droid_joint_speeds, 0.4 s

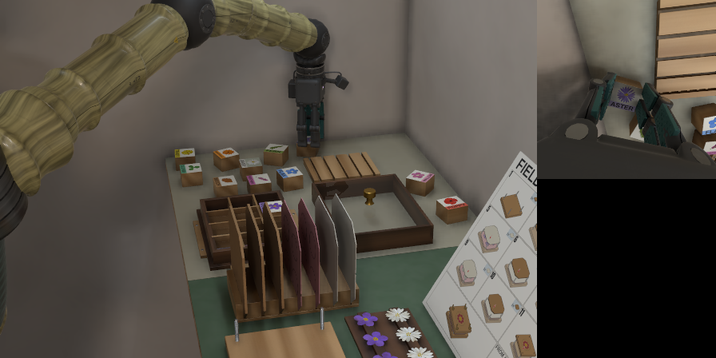R joints 106 -13 2 40 2 -66 71, 1008 -9 46, -1 0 -100, -86 -51 1, 45. Torso joints 633. Base. Camera -394 -1237 832, 64 63 -43, 69 -73 -4

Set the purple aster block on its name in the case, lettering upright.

[0.10, 0.00, 0.01, 0.09, 0.01, -0.01, -0.01, 0.69, 0.000, 0.000, 0.000, 0.000]
